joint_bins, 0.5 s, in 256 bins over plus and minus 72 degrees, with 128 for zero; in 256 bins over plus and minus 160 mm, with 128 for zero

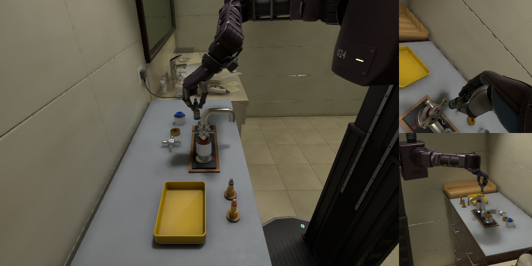R joints 88 47 -104 124 -138 72 -95, 477 -109 1041, 0 0 -100, 100 6 0, 9, tips 13 27 104, 20 48 105, 6 48 106, -8 35 51, -18 34 46. Torso joints 782. Base. Camera 504 477 1321, -5 -84 -54, -100 8 -3

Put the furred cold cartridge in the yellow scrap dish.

122 92 122 100 124 120 133 0 128 128 128 128 128 128 128 128 128 128 128 128 128 128 128 132 128 128 128
